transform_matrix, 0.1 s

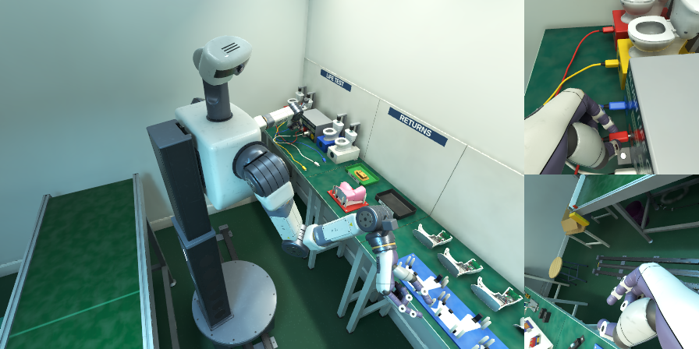R 210 -652 251, 27 -92 -28, -88 -12 -46, 12, tips 15 28 124, 15 66 125, 6 43 74, -10 41 66, -22 39 59. L 754 424 41, 51 -19 -84, 3 -97 24, 0, tips 12 -37 123, 16 -58 125, 7 -45 62, -10 -43 56, -22 -42 51. Base. Camera -254 -710 894, 42 66 -63, 84 -55 -2
right matrix: -0.386 -0.882 0.270 0.210 -0.370 -0.120 -0.921 -0.652 0.845 -0.456 -0.280 0.251; gripper: 0.012; thumb: 0.015 0.028 0.124; index: 0.015 0.066 0.125; middle: 0.006 0.043 0.074; ring: -0.010 0.041 0.066; little: -0.022 0.039 0.059
left matrix: 0.857 0.034 0.514 0.754 0.154 -0.969 -0.192 0.424 0.492 0.244 -0.836 0.041; gripper: 0.000; thumb: 0.012 -0.037 0.123; index: 0.016 -0.058 0.125; middle: 0.007 -0.045 0.062; ring: -0.010 -0.043 0.056; little: -0.022 -0.042 0.051
base: 0.000 0.000 0.000

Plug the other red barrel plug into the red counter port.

right matrix: -0.384 -0.883 0.270 0.212 -0.371 -0.120 -0.921 -0.652 0.846 -0.454 -0.282 0.251; ring: -0.010 0.041 0.065; little: -0.021 0.039 0.060
left matrix: 0.854 0.096 0.512 0.765 0.207 -0.964 -0.165 0.416 0.478 0.247 -0.843 0.041; thumb: 0.021 -0.069 0.108; index: 0.023 -0.023 0.106; middle: 0.006 -0.045 0.062; ring: -0.011 -0.043 0.056; little: -0.021 -0.042 0.050
